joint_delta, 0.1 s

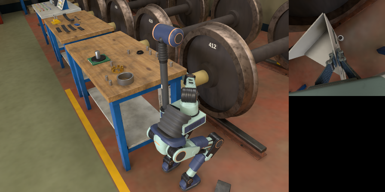R joints -41 104 99 49 55 -87 112, 401 608 422, 33 1 -94, -35 -93 -13, 2. Torso joints 15. Base. Camera -941 -1036 1730, 42 72 -55, 83 -56 -9

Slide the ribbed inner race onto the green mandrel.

R505504497499497513493498
